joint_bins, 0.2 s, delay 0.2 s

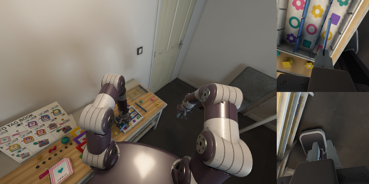R joints 6 22 37 90 1 31 -7, 443 -230 1022, 0 0 -100, 0 -100 0, 20. L joints 1 29 41 109 -38 0 12, 337 193 926, 1 0 -100, -42 -91 0, 2. Torso joints 837. Base. Camera 20 17 1712, 65 14 -74, 21 -98 0

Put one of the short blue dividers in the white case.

128 128 128 128 128 128 128 54 130 135 118 131 112 128 111 1 128 128 128 128
